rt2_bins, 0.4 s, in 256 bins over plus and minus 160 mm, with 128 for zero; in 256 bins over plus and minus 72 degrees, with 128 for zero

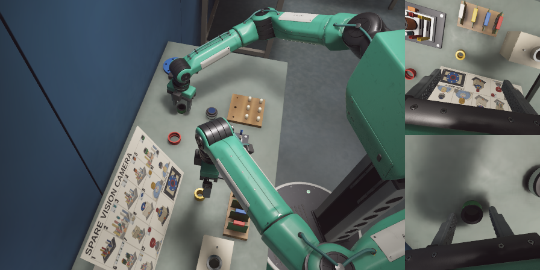R 593 -479 35, 0 1 -100, -77 64 0, 58. L 589 -15 277, 1 0 -100, 34 94 1, 110. Base. Camera 724 383 1115, -14 -54 -83, -98 21 3

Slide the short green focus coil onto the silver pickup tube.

0 128 128 117 128 128 128 120 128 128 128 128 128 128 0 128 128 128
